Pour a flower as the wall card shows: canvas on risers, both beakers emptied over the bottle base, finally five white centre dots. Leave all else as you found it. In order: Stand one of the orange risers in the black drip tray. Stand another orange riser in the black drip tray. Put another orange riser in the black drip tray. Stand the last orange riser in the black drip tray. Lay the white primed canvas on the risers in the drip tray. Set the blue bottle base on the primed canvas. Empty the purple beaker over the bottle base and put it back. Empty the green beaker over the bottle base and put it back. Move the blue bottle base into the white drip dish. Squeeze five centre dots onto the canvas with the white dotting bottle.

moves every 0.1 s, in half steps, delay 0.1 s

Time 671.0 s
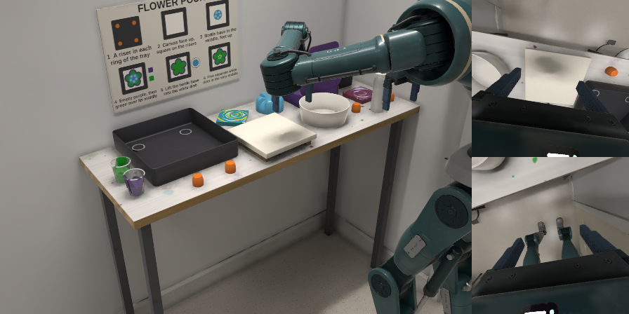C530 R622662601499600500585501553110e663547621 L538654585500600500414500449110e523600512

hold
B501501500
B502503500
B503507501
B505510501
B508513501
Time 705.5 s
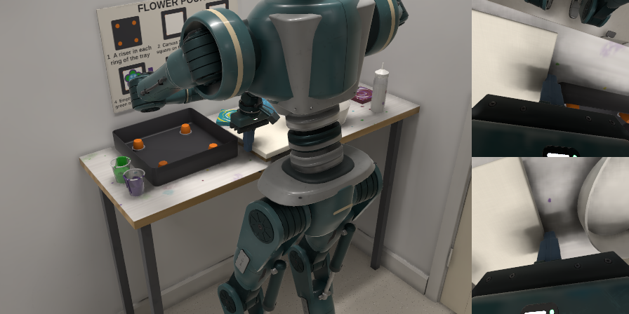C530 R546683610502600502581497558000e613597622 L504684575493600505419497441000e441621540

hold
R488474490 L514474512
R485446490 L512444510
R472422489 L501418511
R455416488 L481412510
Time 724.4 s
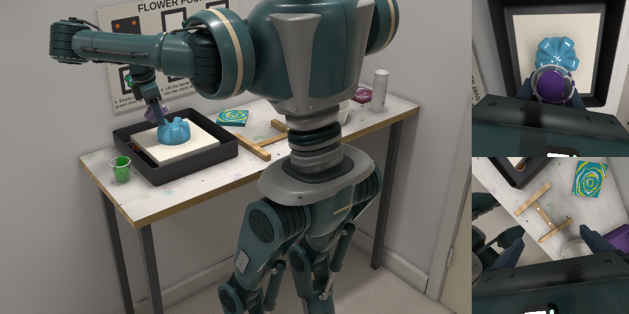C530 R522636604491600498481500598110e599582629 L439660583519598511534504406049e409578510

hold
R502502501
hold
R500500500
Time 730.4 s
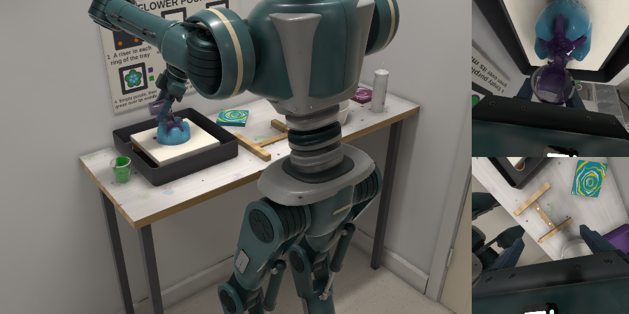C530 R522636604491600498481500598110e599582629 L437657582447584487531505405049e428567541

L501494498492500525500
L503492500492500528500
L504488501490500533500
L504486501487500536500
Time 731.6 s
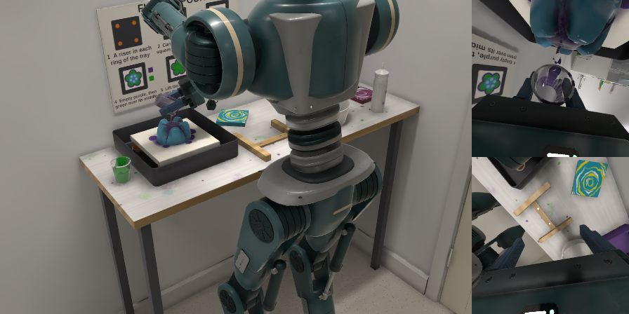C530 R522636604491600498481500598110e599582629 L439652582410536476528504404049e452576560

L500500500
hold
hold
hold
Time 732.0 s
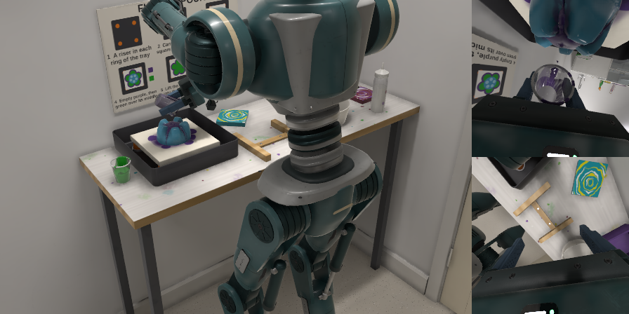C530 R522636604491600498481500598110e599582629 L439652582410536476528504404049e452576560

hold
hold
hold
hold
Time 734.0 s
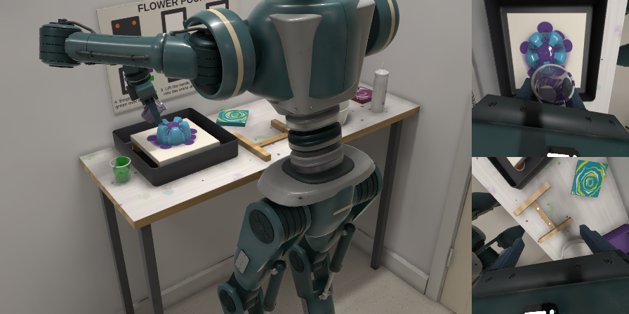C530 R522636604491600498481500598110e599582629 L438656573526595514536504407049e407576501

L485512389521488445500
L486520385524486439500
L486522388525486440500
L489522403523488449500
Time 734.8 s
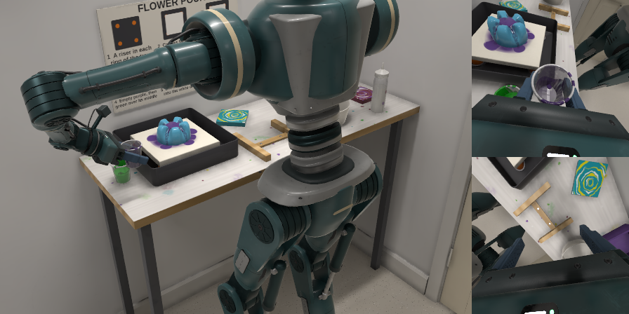C530 R522636604491600498481500598110e599582629 L433666534572554544552500415049e414587456

L501572493e486524541
L501566498
L500554500500500500500
L500540500
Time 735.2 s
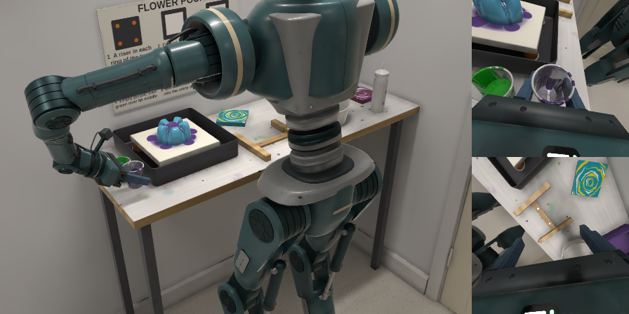C530 R522636604491600498481500598110e599582629 L433681532572554543552500414049e411593464

L499526502
L499512502
L500504500500500500523
hold
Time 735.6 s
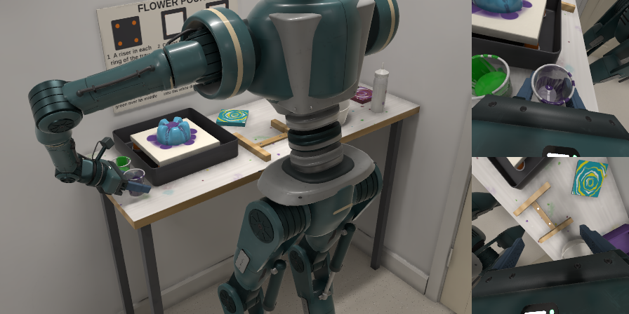C530 R522636604491600498481500598110e599582629 L433685532572554543552500414049e411595466

hold
hold
hold
hold
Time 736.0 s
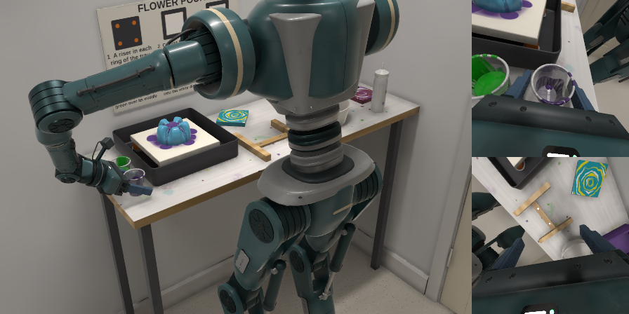C530 R522636604491600498481500598110e599582629 L433685532572554543552500414072e411596466

hold
hold
hold
hold
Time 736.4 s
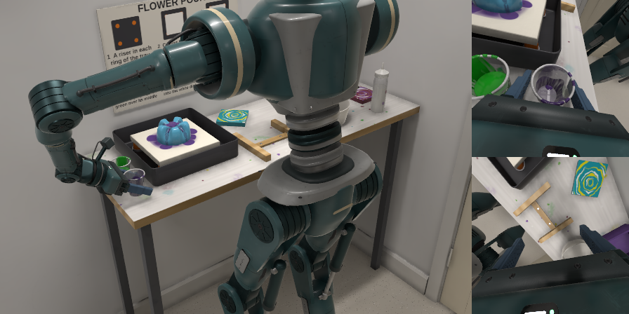C530 R522636604491600498481500598110e599582629 L433685532572554543552500414072e411596466

hold
hold
hold
hold
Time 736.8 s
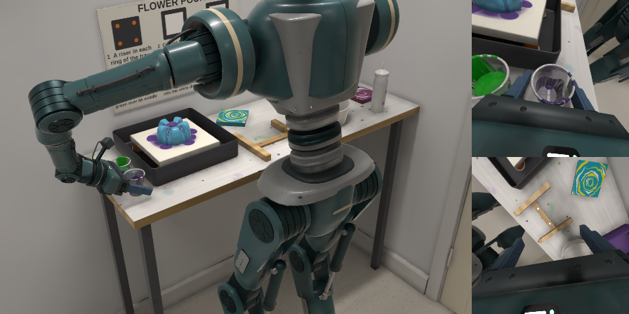C530 R522636604491600498481500598110e599582629 L433685532572554543552500414072e411596466

hold
hold
hold
hold
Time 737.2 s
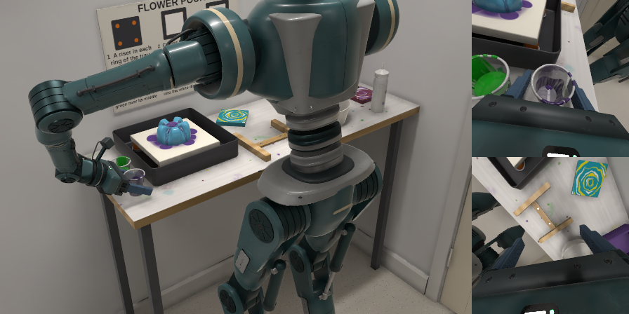C530 R522636604491600498481500598110e599582629 L433685532572554543552500414072e411596466

hold
hold
hold
hold
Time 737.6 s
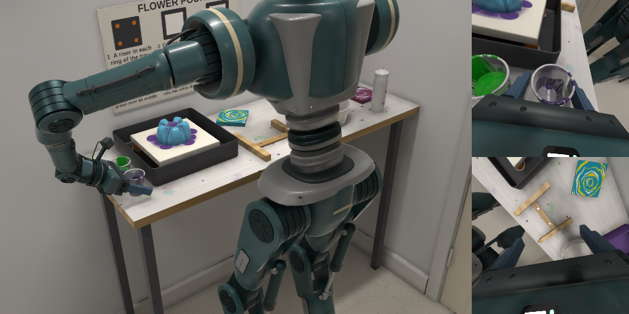C530 R522636604491600498481500598110e599582629 L433685532572554543552500414072e411596466

hold
hold
hold
hold
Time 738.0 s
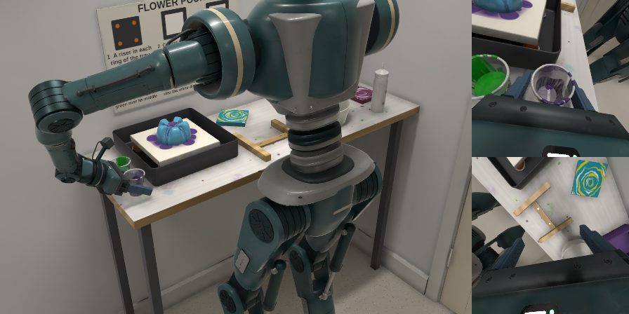C530 R522636604491600498481500598110e599582629 L433685532572554543552500414072e411596466

hold
hold
hold
hold
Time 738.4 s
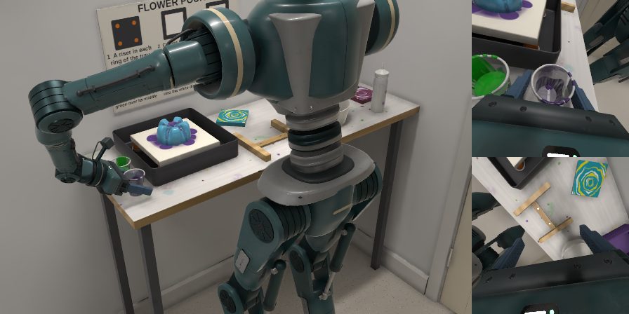C530 R522636604491600498481500598110e599582629 L433685532572554543552500414072e411596466

hold
hold
hold
hold
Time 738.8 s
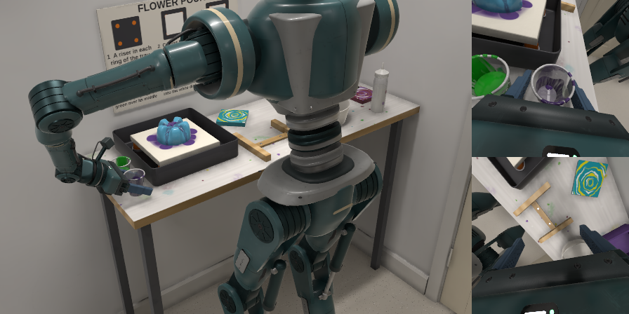C530 R522636604491600498481500598110e599582629 L433685532572554543552500414072e411596466

hold
hold
hold
hold
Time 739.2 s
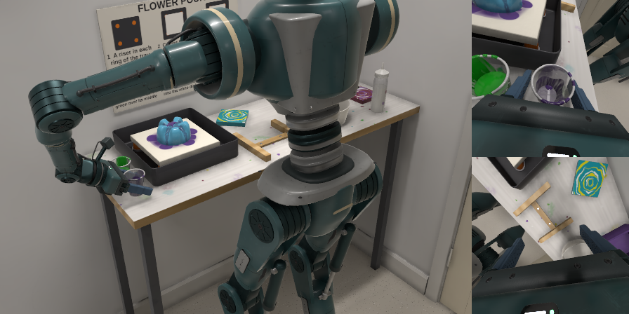C530 R522636604491600498481500598110e599582629 L433685532572554543552500414072e411596466

hold
L488478492
L473452485
L457426476
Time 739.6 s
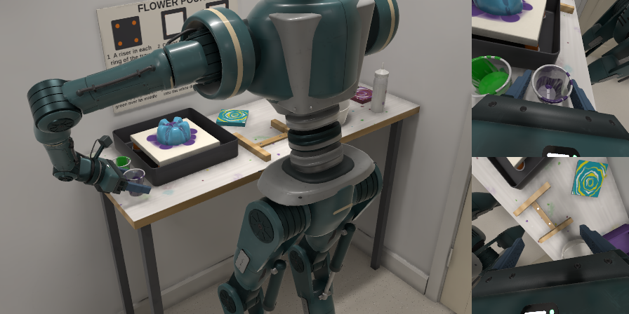C530 R522636604491600498481500598110e599582629 L430680531572554543552500414072e412593463

L446412474
L434424493501502498500
L425452523501506496500
L425490554502508494500e471524586
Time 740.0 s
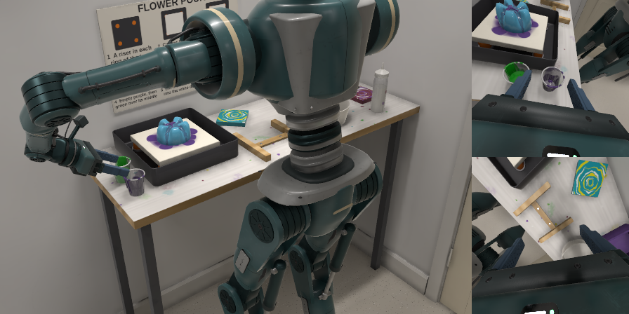C530 R522636604491600498481500598110e599582629 L417665530573553542550500413072e412589460

L433520572504510493500e471542620
L453540560502508494500e484552610
L476550534503504497500e497550580
L490538512
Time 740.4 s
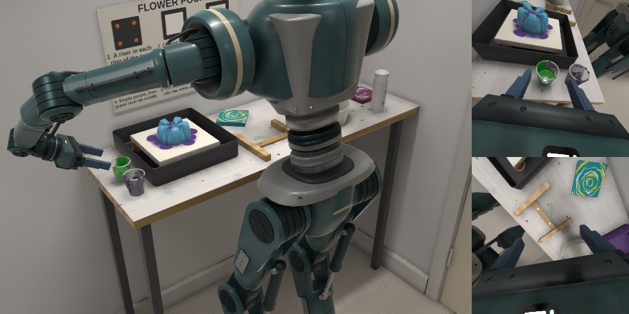C530 R522636604491600498481500598110e599582629 L406672541578549539545500411072e408598482

hold
hold
L500500500500500500500
hold
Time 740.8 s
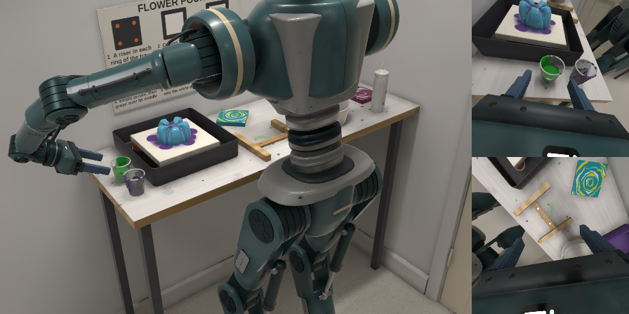C530 R522636604491600498481500598110e599582629 L406674542578549540545500411072e409600484

hold
hold
hold
hold
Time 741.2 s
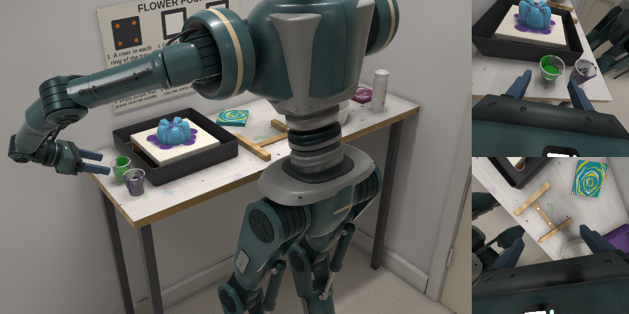C530 R522636604491600498481500598110e599582629 L406674542578549540545500411072e409600484

hold
L515510507
L532522515
L545530521
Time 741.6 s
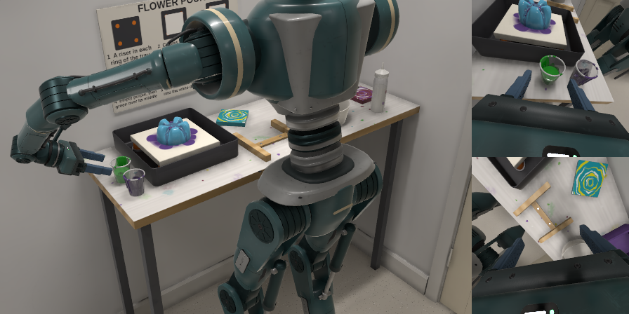C530 R522636604491600498481500598110e599582629 L408675543578549540545500411072e409600484

L549532523
L544530522
L537526519
L528520514
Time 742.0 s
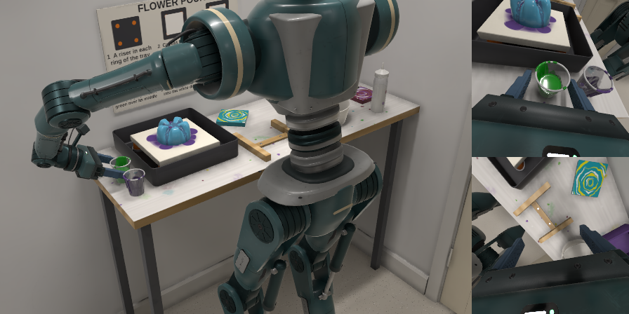C530 R522636604491600498481500598110e599582629 L417682547578549539545500411072e409602484

L518514510
L509508505
hold
hold
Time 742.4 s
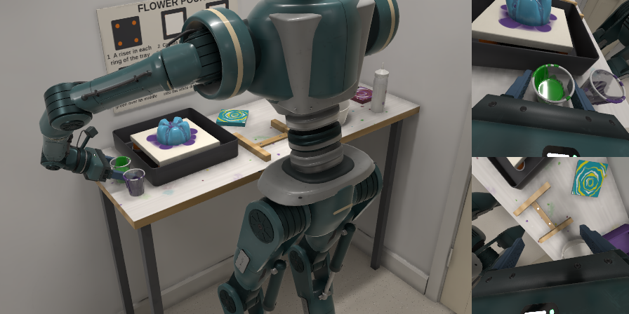C530 R522636604491600498481500598110e599582629 L421684549578549540545500411072e410604485

hold
hold
L500498500500500500497
hold
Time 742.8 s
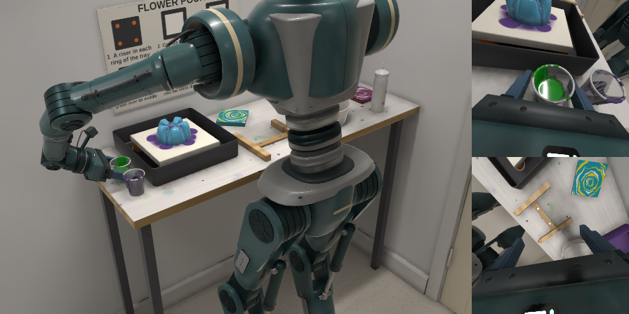C530 R522636604491600498481500598110e599582629 L421684549578549540545500411072e410604485

L500500500
L500500500500500500497
hold
L500500500500500500497
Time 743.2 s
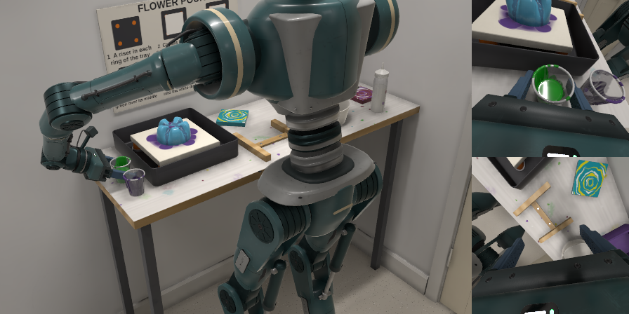C530 R522636604491600498481500598110e599582629 L421684549578549540545500411066e410604485

hold
L500500500500500500497
hold
L500500500500500500497
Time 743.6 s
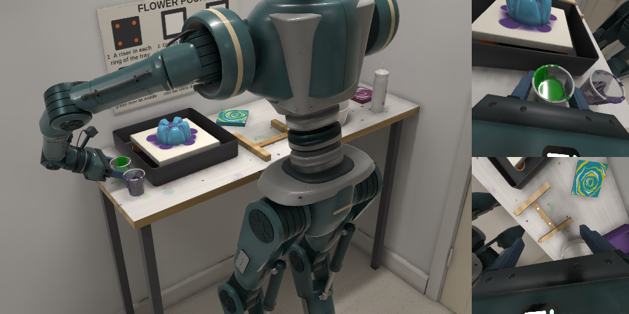C530 R522636604491600498481500598110e599582629 L421684549578549540545500411060e410604485

hold
L500500500500500500497
hold
L500500500500500500497
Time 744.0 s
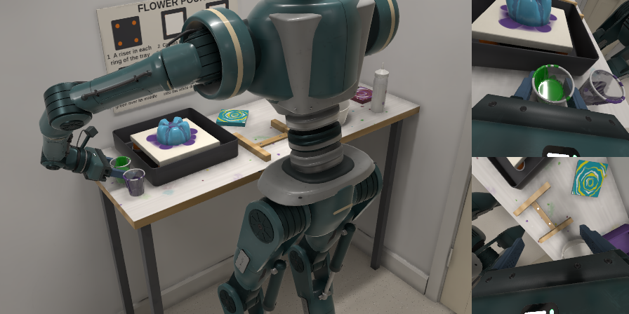C530 R522636604491600498481500598110e599582629 L421684549578549540545500411054e410604485

hold
L500500500500500500497
hold
hold
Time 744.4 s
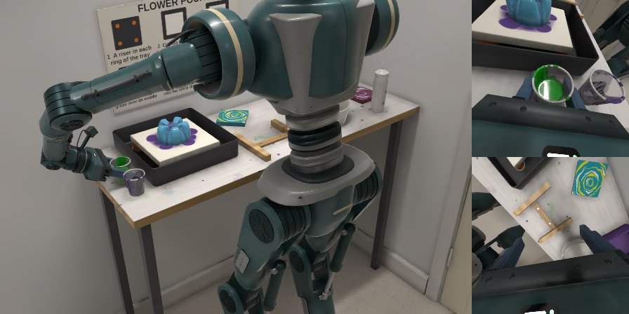C530 R522636604491600498481500598110e599582629 L421684549578549540545500411050e410604485

hold
hold
L500478500
L500450500
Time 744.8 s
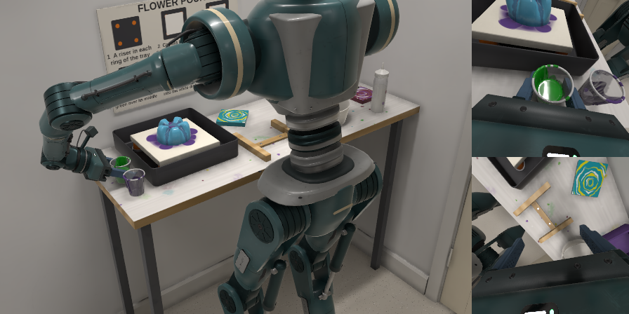C530 R522636604491600498481500598110e599582629 L421682549578549540545500411050e409603484

L496418505500494500500e490444460
L498398514500488500500
L514404533500480500500
L532422552500476500500
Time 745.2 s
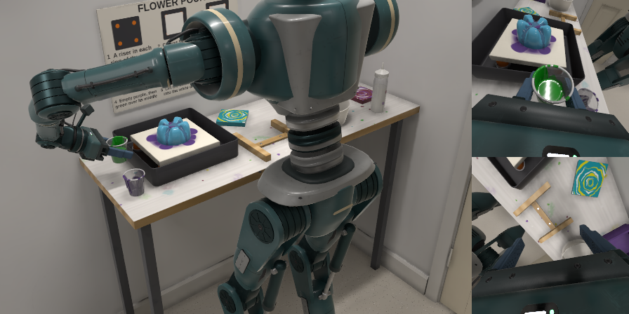C530 R522636604491600498481500598110e599582629 L421666551575549544551500414050e408594477

L548444557500478497500
L556462554495482496500
L565474551482484487500
L572480549469484478500e490486542
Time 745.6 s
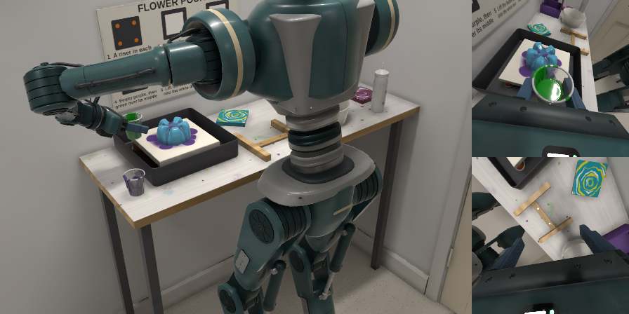C530 R522636604491600498481500598110e599582629 L432655563568549554564496423050e409589471

L577486548455486469500e488484563
L583488548448486463500
L583498548446488461500
L578506544450490463500
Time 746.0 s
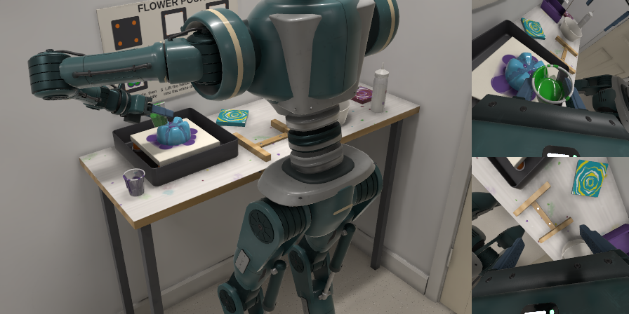C530 R522636604491600498481500598110e599582629 L449652573575549544565456438050e407586482

L561516534462492470500
L539520523476494479500
R500500500 L518514513488496490500
L505504504
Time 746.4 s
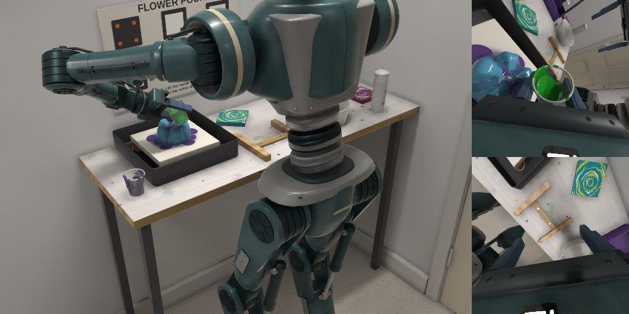C530 R522636604491600498481500598110e599582629 L460655580582544536556430456050e407590498

hold
L498500499500500500500
hold
L500500500
